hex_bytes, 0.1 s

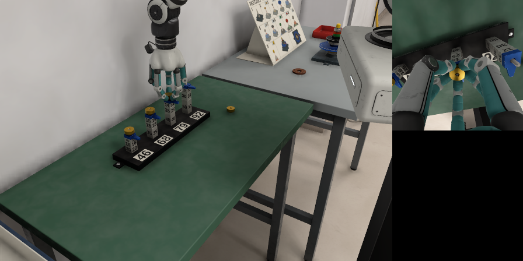R -92 475 980, 0 100 0, 96 0 -27, 21, tips 0 -19 146, 17 -6 146, 14 12 145, -10 15 146, -19 -4 146. Base. Camera 599, -1 53 85, 100 2 0

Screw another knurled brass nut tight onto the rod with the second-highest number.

7FF7F67FF800800800F5F80079984286B78986E89B8358677D389F87A75783C876800800800
